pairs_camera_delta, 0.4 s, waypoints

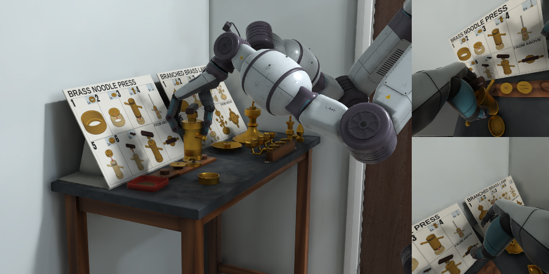R -18 -164 1826, -67 74 8, -12 -21 97, 45, tips 22 13 153, 21 103 154, 9 54 93. L -41 -24 1620, 0 98 22, 100 1 -6, 43, tips 22 -22 153, 30 -86 155, 6 -85 154. Camera 480, 0 -98 -22

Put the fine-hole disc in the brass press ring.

R: position x=+0 y=-1 z=-1 rotation rx=+0.2 ry=-0.4 rz=+0.1 grip=+1 thumb thumb_x=+0 thumb_y=+0 thumb_z=+0 index index_x=+0 index_y=+0 index_z=+0 middle middle_x=+0 middle_y=+0 middle_z=+0 | L: position x=+37 y=+15 z=-15 rotation rx=+0.0 ry=-0.1 rz=+0.3 grip=-15 thumb thumb_x=+2 thumb_y=-28 thumb_z=-6 index index_x=+0 index_y=+20 index_z=-5 middle middle_x=+1 middle_y=+13 middle_z=-5
